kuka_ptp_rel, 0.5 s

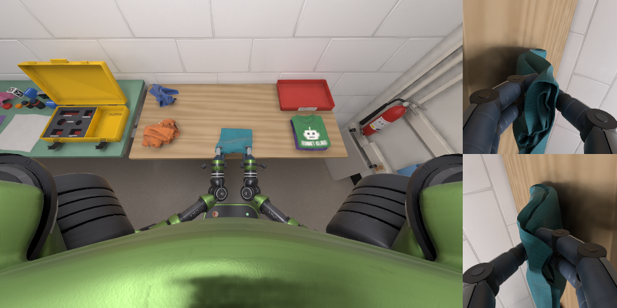R joints -44 -26 99 -125 -55 -49, 450 -81 89, 92 6 -40, -40 9 -91, 0, tips 0 -11 146, 12 4 147, -12 5 148. L joints -49 -23 97 -121 -60 -53, 449 58 88, 92 -5 -39, 39 10 91, 1, tips 0 11 147, 12 -6 147, -12 -8 147. Torso joints 657. Base. Head 0 66. Camera 90 0 839, 40 0 -91, 0 -100 0

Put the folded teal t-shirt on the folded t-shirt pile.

R: PTP_REL {A1 8.72, A2 2.80, A3 16.10, A4 38.29, A5 16.27, A6 -39.04}
L: PTP_REL {A1 8.73, A2 2.42, A3 16.28, A4 33.36, A5 15.26, A6 -34.54}
L: GRIP(0.0)
